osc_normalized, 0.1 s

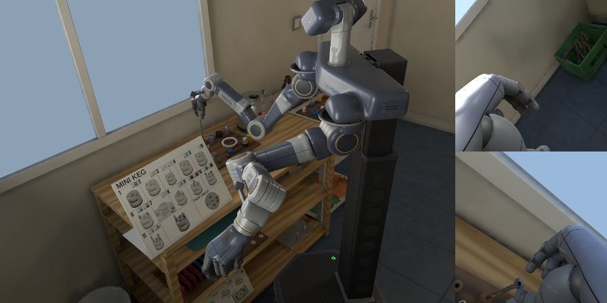R 541 -544 187, 3 -4 -100, 63 -77 5, 12, tips 15 27 125, 15 66 126, 6 43 74, -10 40 66, -22 39 59. L 445 502 258, 0 0 -100, -95 -33 0, 45, tips 15 -17 124, 24 -76 126, 7 -77 125, -10 -40 66, -21 -39 60. Base. Camera 406 1125 979, 1 -85 -52, -100 4 -8

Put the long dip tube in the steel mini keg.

[0.000, 0.000, -0.044, 0.000, 0.000, 0.000, 0.77, 0.000, 0.000, 0.000, 0.000, 0.000, 0.000, 0.000, 0.000, 0.000, 0.000, 0.000, 0.000, 0.000, 0.000, 0.000, 0.000, 0.000, 0.000, 0.000, 0.000, 0.000, 0.08, 0.000, 0.000, 0.000, 0.000, 0.000, 0.000, 0.000, 0.000, 0.000, 0.000, 0.000, 0.000, 0.000, 0.000, 0.000, 0.000, 0.000, 0.000]
